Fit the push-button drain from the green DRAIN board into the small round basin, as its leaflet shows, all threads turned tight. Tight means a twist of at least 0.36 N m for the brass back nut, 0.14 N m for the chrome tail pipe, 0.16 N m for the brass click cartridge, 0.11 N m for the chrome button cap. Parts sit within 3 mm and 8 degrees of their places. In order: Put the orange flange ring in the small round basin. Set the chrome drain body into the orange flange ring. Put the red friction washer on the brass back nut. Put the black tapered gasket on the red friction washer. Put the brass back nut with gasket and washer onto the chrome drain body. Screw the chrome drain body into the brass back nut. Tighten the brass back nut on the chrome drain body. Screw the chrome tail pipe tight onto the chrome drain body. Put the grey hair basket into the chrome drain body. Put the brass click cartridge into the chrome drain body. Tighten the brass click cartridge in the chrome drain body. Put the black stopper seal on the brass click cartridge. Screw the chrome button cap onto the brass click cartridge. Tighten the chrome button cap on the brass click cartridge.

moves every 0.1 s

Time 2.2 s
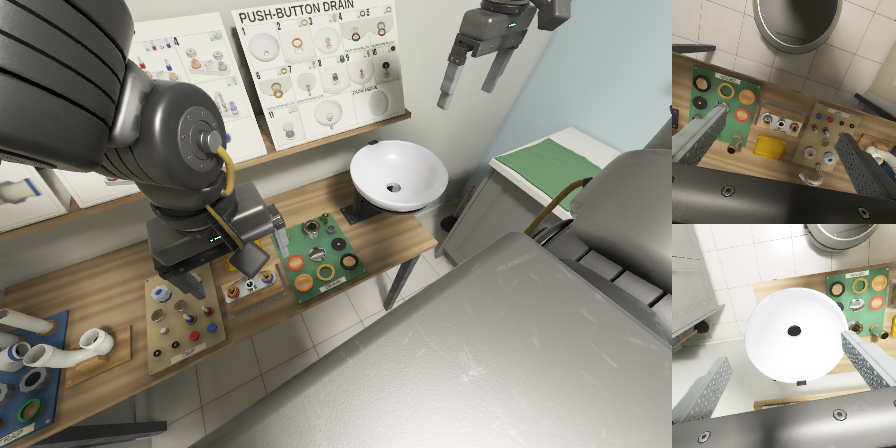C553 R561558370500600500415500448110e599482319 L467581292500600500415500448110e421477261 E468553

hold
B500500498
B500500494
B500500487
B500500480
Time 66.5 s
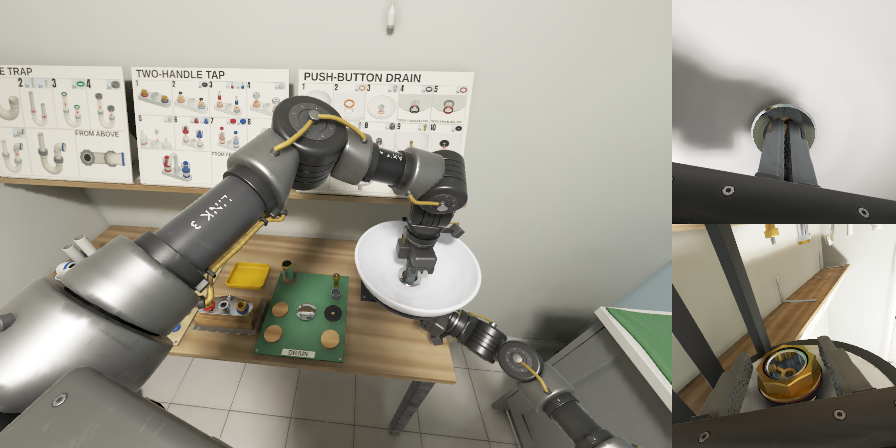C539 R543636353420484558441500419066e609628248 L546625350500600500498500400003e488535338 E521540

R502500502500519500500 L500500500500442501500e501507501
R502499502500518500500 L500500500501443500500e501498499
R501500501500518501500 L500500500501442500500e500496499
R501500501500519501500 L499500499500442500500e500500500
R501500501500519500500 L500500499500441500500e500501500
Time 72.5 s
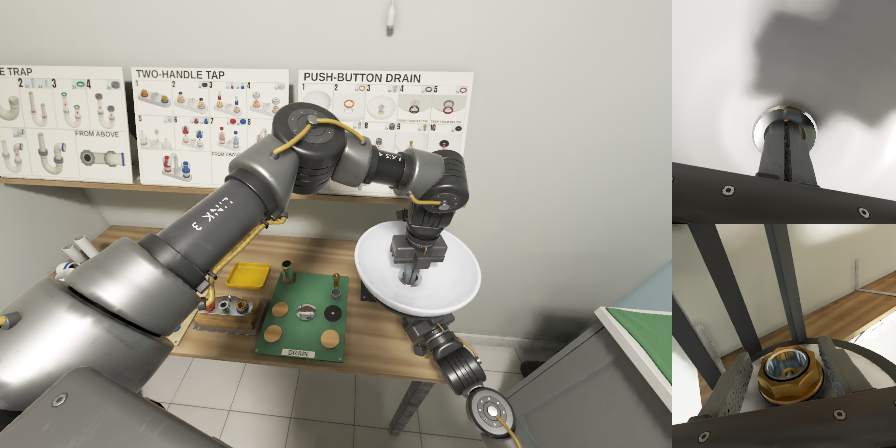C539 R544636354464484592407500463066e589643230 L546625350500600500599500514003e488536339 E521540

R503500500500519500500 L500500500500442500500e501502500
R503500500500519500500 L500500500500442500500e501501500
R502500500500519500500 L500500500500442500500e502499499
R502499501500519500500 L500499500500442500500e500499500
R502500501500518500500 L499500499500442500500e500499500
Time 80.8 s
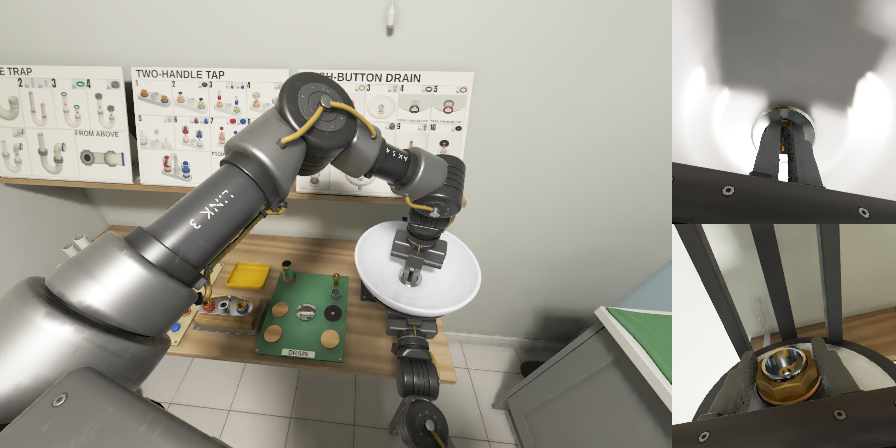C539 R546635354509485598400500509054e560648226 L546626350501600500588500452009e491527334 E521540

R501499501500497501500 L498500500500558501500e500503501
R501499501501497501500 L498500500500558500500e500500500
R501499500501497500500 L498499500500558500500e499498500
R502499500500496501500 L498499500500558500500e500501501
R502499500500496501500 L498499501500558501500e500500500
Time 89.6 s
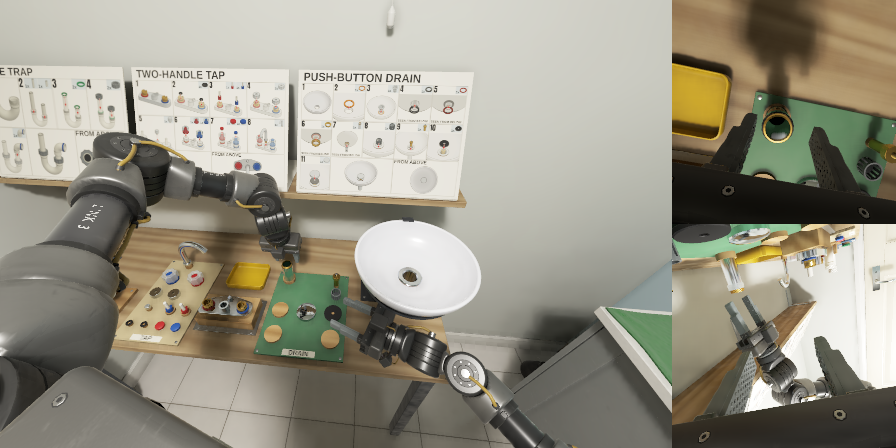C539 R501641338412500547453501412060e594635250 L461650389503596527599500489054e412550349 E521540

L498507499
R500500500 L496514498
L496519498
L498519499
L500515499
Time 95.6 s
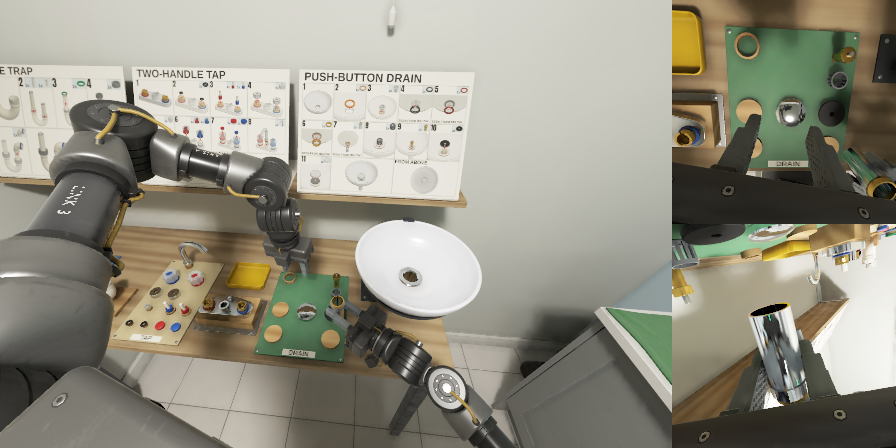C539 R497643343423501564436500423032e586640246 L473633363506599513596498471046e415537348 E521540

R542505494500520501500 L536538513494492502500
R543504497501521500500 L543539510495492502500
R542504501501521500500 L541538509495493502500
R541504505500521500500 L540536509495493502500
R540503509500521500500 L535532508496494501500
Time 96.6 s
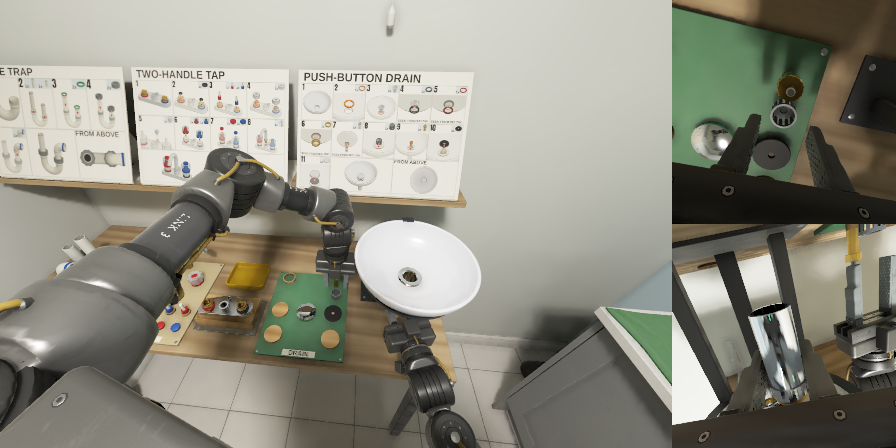C539 R540646351485500599401500485032e576647224 L500661371500600500599500489046e451558353 E521540

R521501513500512500500 L500500499
R516500510500509500500
R509499505500505500500
R504499502
hold
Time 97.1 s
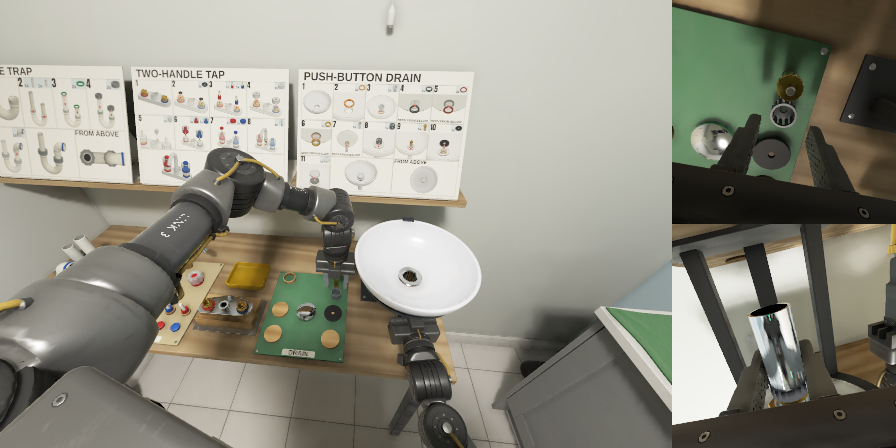C539 R546646355496500600400500496032e571648226 L500660371500600500599500489046e451558353 E521540

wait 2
R500499500
R500497500
R500495500
R500494500
R500494500
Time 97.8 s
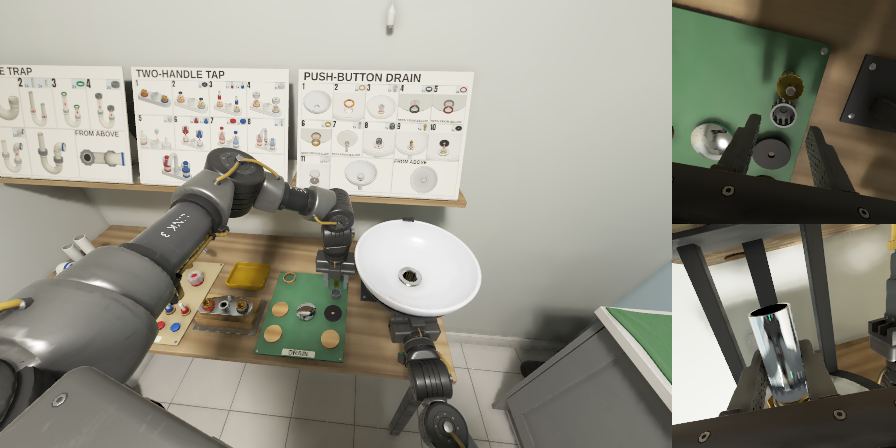C539 R546644355496500600400500496032e571648227 L500660371500600500599500489046e451558353 E521540

R500495499
R500496500
hold
hold
R499497500501493500500
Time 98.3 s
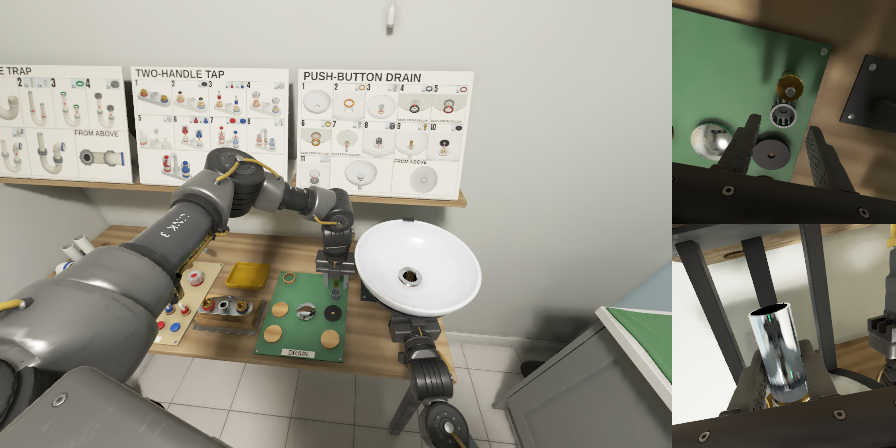C539 R545644355495500600400500495032e571648226 L500660371500600500599500489046e451558352 E521540

R497498500501485500500
R497498500500481500500
R497498500500480500500
R497498500501480500500
R497498499500482500500
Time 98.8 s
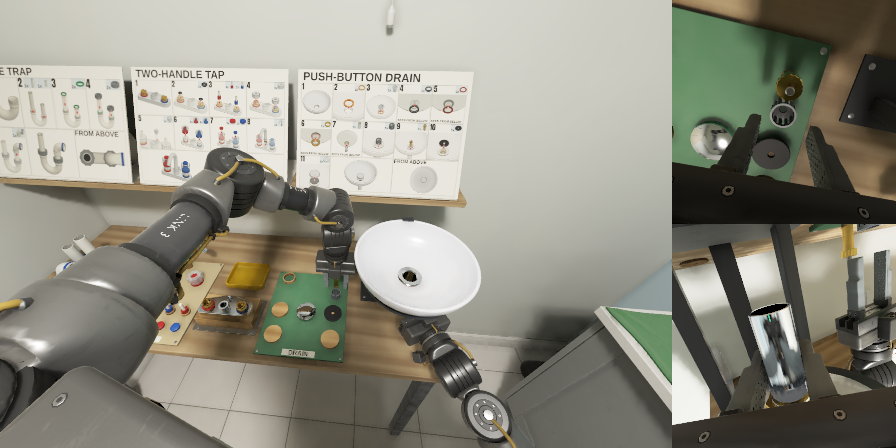C539 R544644354462500593407500462032e591643230 L500660371500600500599500489046e451558353 E521540

R499500500500488500500
R500502500
R500503500
hold
hold
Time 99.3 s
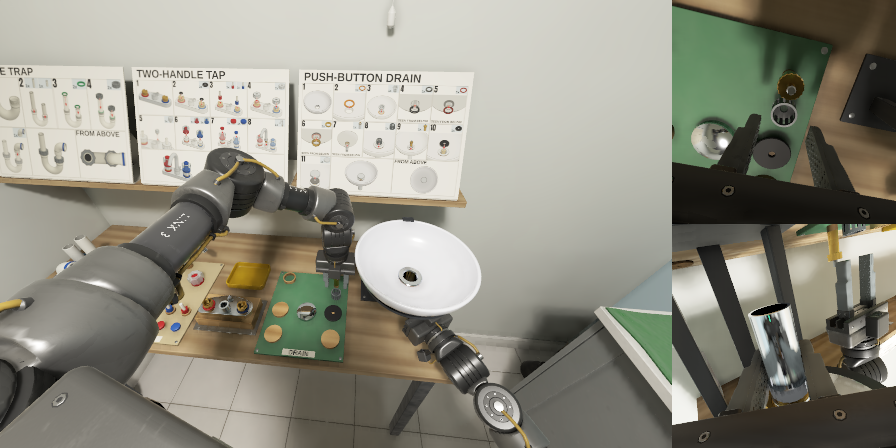C539 R544644355456500590410500456032e596640233 L500660371500600500599500489046e451558353 E521540

R500501500 L500508501
R500500500500500500510 L500515500
R500499500500499500504 L500519500
L500518499
R497500499 L500515499
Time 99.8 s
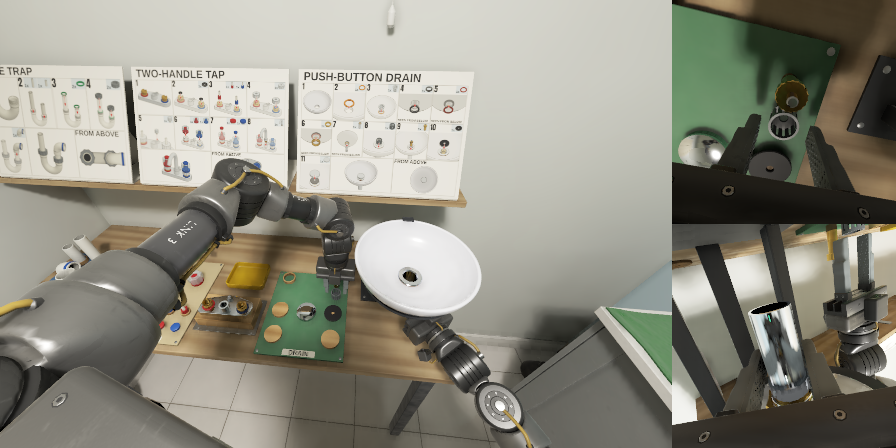C539 R544643354455500589411500455036e596640233 L500667371500600500599500489046e453563352 E521540

R493500498 L500510500
R490500505 L500505500
R488500513 L500501500500500500481
R486500518
R487500518
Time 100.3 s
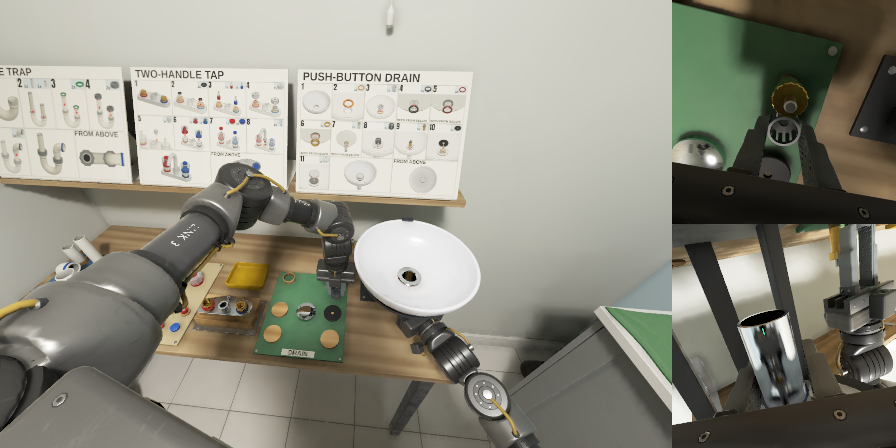C539 R540644360455500589411500455037e593640237 L500670371500600500599500489031e453565352 E521540

R495500514
R505500508
R513499495
R516499482
R518499475
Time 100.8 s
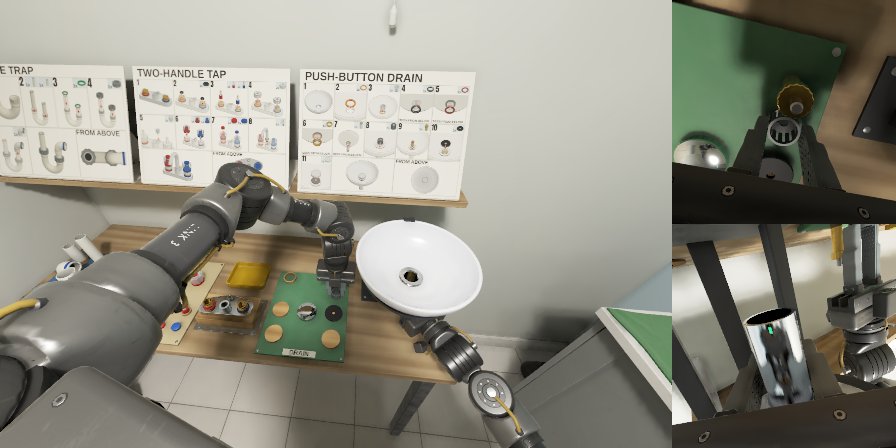C539 R542643359455500589411500455037e595640237 L500670371500600500599500489031e454565352 E521540

R517500474
R508500481 L502500500
R497500490 L501499500
R487500505 L499492500
R484500518 L498483500
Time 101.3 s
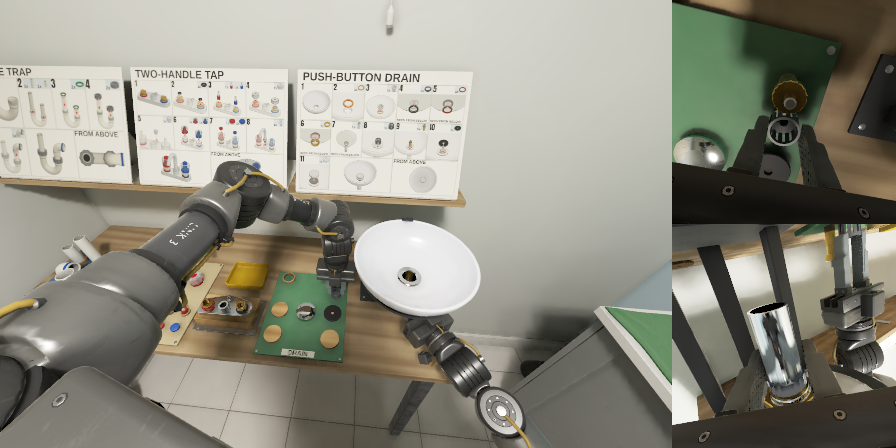C539 R543643354455500590410500455037e596641231 L500667371500600500599500489031e452564352 E521540

R482500524 L493473495e489476503
R484500524 L488466487e481473504
R493499518 L481461480e471469503
R504499510 L477459474e467469501
R513499495 L480455474e469468499
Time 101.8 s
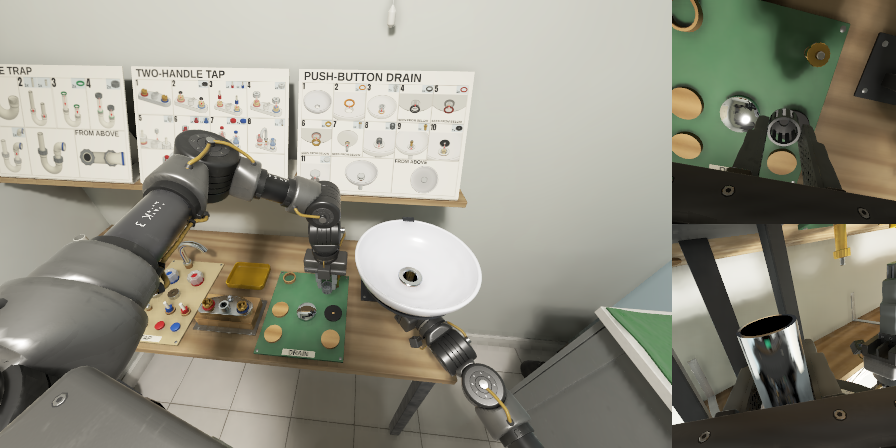C539 R540644362454500589411500454037e592640240 L492649362500600501599500489031e442551353 E521540

R516499482 L485452478
R518500475 L493449483
R517500475e519500477 L500446488
R507500481e511501483 L504445491e497460492
R496500490 L506446493e503453488
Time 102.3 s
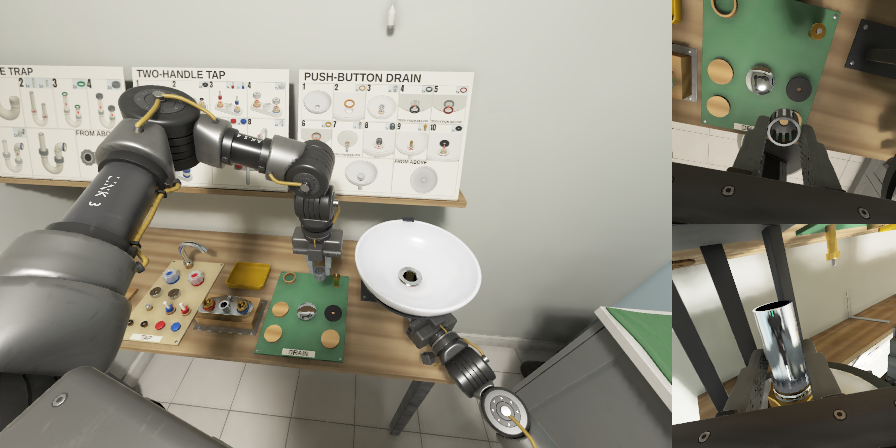C539 R545643352455500589411500455036e598640231 L490622355500600500599500489031e433533351 E521540

R488500505 L508444494e505452486
R485500518 L510446494e507457485
R482500524 L519451494e517459484
R483500524 L530459496e528465484
R494500518 L542471496
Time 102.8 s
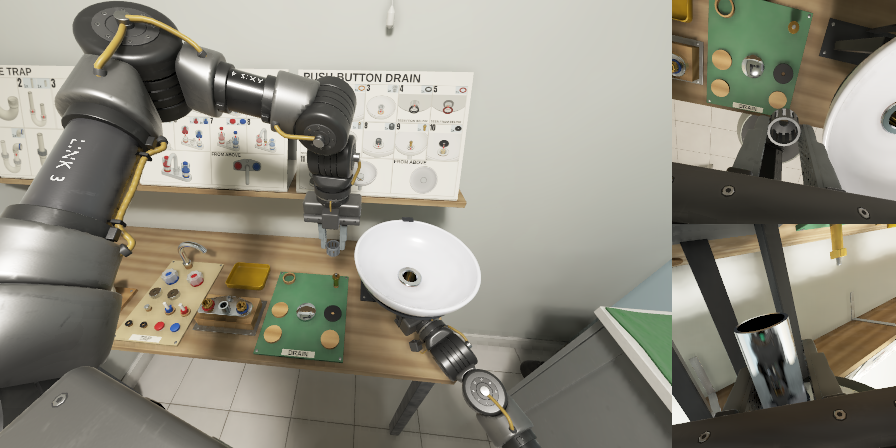C539 R539643361455500589411500455036e593640239 L500598353500600500599500489031e440511343 E521540

R504500510 L549483496
R512499496 L553494497
R515499482 L556503498
R519499475 L555512498
R517500475 L552520498501499500500
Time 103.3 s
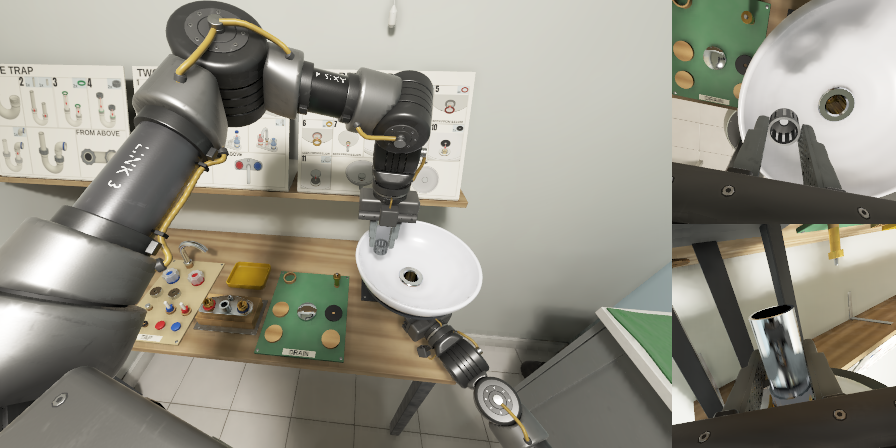C539 R544643356455500589411500455037e597640235 L525597351500600499599500489031e467511339 E521540

R508500481 L545529498
R497500491 L537534499
R489500506 L527532500e528521496
R484500518 L516526501
R483500524 L507514501
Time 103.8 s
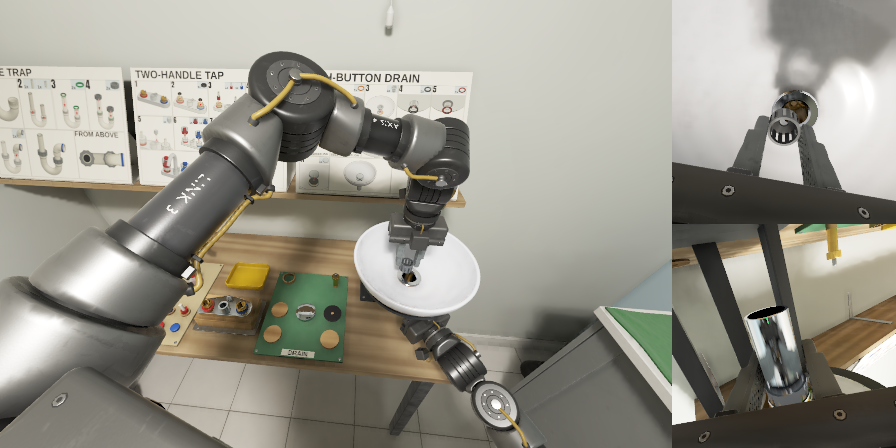C539 R541643356455500589411500455036e595640234 L542612351499600500599501490031e484522336 E521540

R484500525 L501506500
R493499518
R504499509
R512499494
R514500481
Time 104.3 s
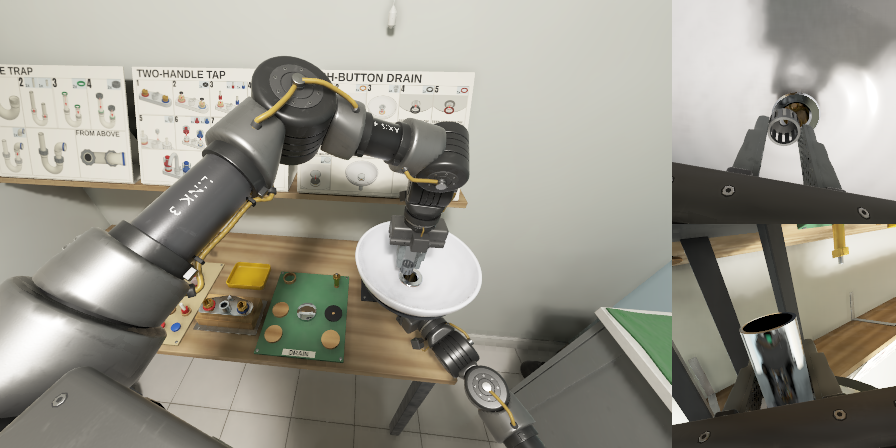C539 R542643360455500589411500455037e594639240 L543613350500600500599500490031e486523336 E521540

R517500475
R516500475
R507500482
R497500491
R489500505
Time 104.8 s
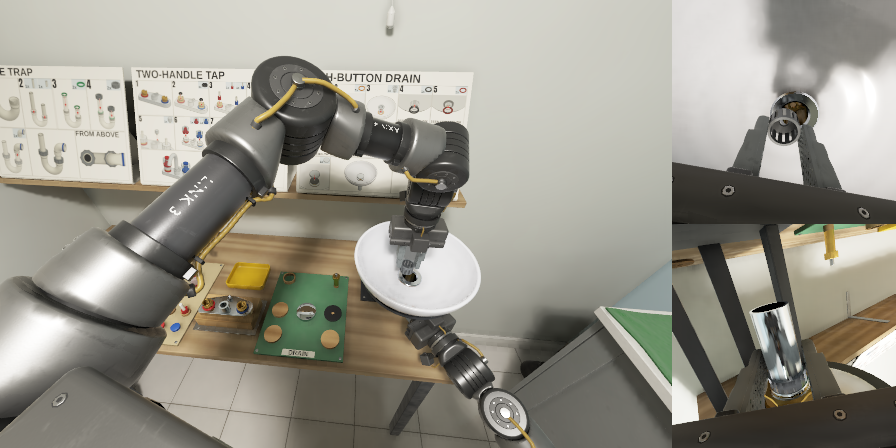C539 R544643352455500589411500455036e597640230 L542613351500600500599500490031e485523336 E521540

R486500518
R483500525
R483499526
R492499520
R502499511
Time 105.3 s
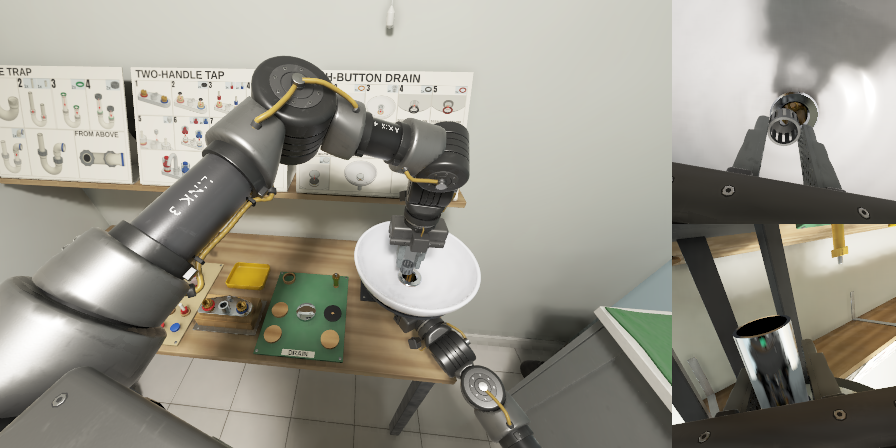C539 R540643362455500589411500455036e592640240 L543613351500600500599500490031e485523336 E521540

R510499495 L499500500
R515500481
R518500474
R517500474
R507500485 L502499499
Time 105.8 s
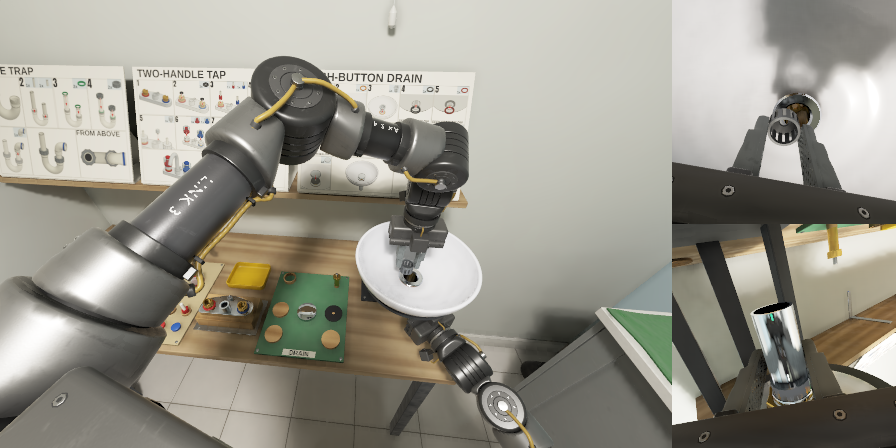C539 R545643354455500589411500455036e597640232 L543613351500600500599500490031e485523336 E521540

R497500498 L502499499
R496500503
R497500503
hold
L499500500
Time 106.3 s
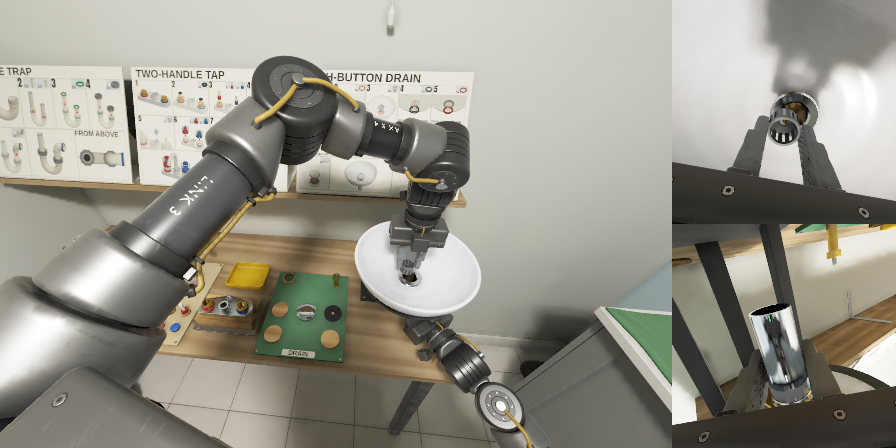C539 R544643354455500589411500455036e596640232 L543613350500600500599500490031e485523336 E521540

R500500500500500500486
hold
hold
hold
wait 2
R500499500500498500500
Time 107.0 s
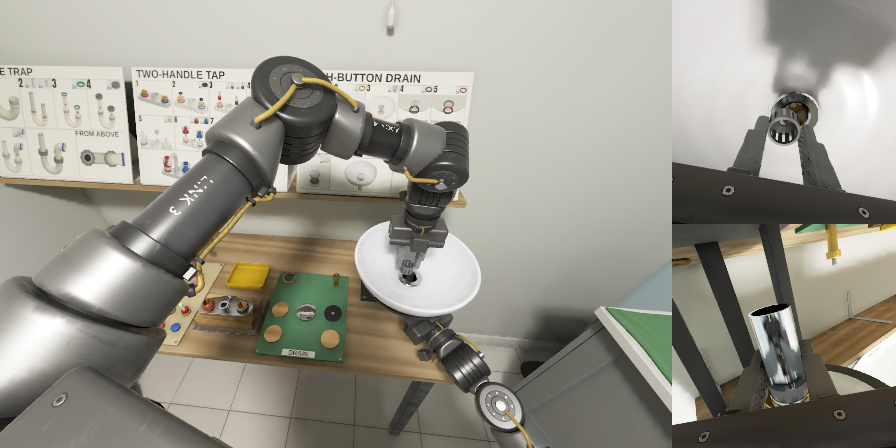C539 R544643354455500589411500455032e596640233 L542613351500600500599500490031e485523336 E521540

R500499500500496500500
R499499500500494500500
R500500500500501500500
hold
hold
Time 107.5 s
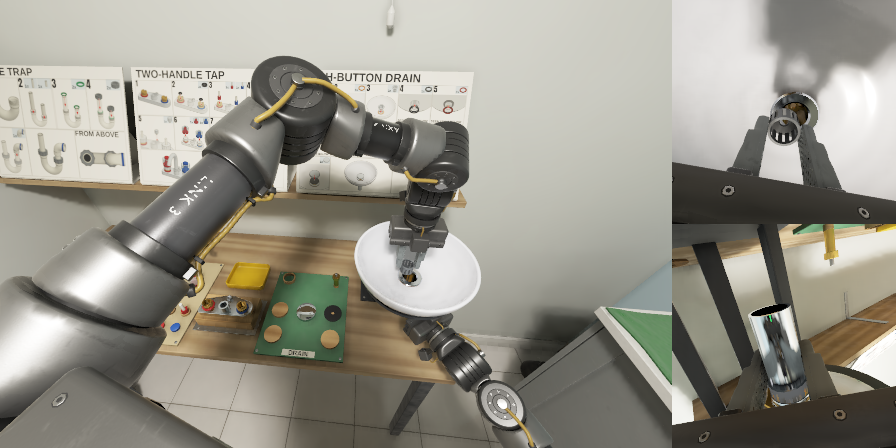C539 R543643354453500588412500453032e596640233 L542613351500600500599500490031e485523336 E521540

hold
hold
R500500499500499500500
R500500499500497500500
R500500499500496500500
R500500499500496500524
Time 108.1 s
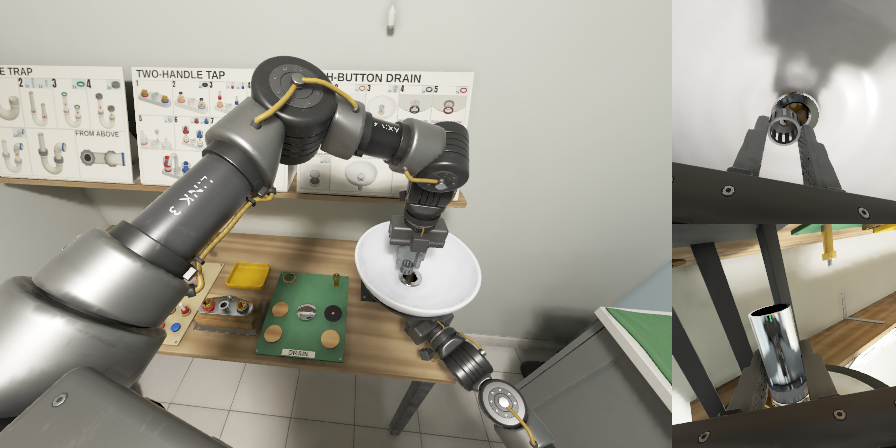C539 R543643354451500587413500451032e598639234 L543613351500600500599500490031e485523336 E521540

hold
hold
R500500500500499500500
hold
hold
